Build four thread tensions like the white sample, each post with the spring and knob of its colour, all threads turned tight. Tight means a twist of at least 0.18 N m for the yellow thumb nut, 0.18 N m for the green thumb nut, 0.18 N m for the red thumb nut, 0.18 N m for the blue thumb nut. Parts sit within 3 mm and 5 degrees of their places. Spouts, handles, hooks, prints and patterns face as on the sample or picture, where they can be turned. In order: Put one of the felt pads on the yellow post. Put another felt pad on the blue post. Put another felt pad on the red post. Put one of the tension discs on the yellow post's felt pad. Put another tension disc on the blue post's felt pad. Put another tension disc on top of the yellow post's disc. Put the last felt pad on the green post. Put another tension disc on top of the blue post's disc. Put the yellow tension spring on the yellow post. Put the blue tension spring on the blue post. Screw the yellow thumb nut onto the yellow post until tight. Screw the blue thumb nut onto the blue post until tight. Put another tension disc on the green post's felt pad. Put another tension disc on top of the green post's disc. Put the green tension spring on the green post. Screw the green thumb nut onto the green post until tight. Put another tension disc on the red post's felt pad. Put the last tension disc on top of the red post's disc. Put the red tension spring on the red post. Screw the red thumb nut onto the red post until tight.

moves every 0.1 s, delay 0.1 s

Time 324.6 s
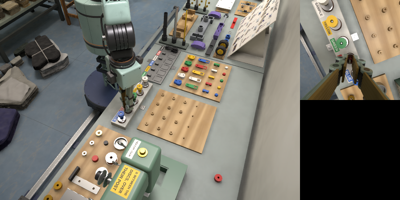C550 R477689400500600500558500419014e463499452

hold
hold
hold
hold
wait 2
R500494500
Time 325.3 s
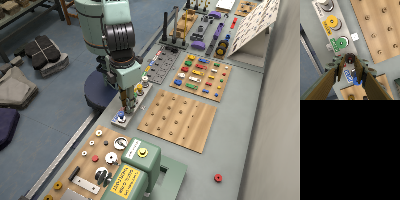C550 R477689400500600500558500419029e463499452

R500483500
R505476497
R512477490
R524485479501499500500
R536493468501497500500
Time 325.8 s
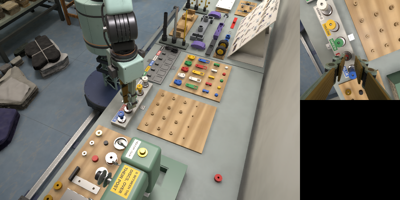C550 R480679397500600499558500419029e463494457

R543501461500497500500
R546504459500497500500
R546506459499496499500
R547508459498495499500
R546509459498496499500
